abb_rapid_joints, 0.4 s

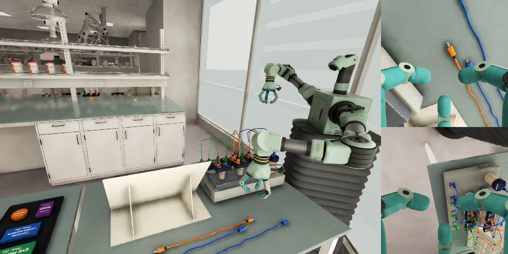R joints 135 49 -109 121 -79 90 129, 371 -168 401, 0 26 -97, 0 97 26, 40, tips 0 -28 132, 24 14 133, -24 14 133. L joints 70 72 -73 86 -129 106 110, 454 521 144, -1 0 -100, -64 77 0, 38, tips 0 27 132, 23 -14 133, -23 -14 133. Torso joints 416. Base. Camera 570 1233 658, 23 -92 -33, -97 -26 4
T_ROB_R: MoveAbsJ [134.8,49.4,-109.5,121.1,-78.7,90.0,129.1], vmax, fine, tool0;
T_ROB_R: g_MoveTo 40.1;
T_ROB_R: Set_thumb [0.0,-28.3,132.3];
T_ROB_R: Set_index [24.1,13.9,132.6];
T_ROB_R: Set_middle [-24.2,14.1,132.8];
T_ROB_L: MoveAbsJ [69.7,72.0,-73.2,86.2,-129.4,105.6,110.1], vmax, fine, tool0;
T_ROB_L: g_MoveTo 38.3;
T_ROB_L: Set_thumb [0.0,27.4,132.4];
T_ROB_L: Set_index [23.3,-13.9,133.0];
T_ROB_L: Set_middle [-23.1,-13.9,132.8];
Set_torso [416.4];
Set_base [0.0,0.0,0.0];

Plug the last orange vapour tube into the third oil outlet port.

T_ROB_R: g_MoveTo 39.9;
T_ROB_R: Set_thumb [0.0,-28.2,132.3];
T_ROB_R: Set_index [24.2,13.9,132.5];
T_ROB_R: Set_middle [-23.8,14.3,132.7];
T_ROB_L: MoveAbsJ [60.9,69.2,-72.3,78.8,-126.4,93.9,110.7], vmax, fine, tool0;
T_ROB_L: Set_thumb [0.0,27.3,132.4];
T_ROB_L: Set_index [23.2,-13.9,133.0];
T_ROB_L: Set_middle [-23.0,-13.9,132.9];
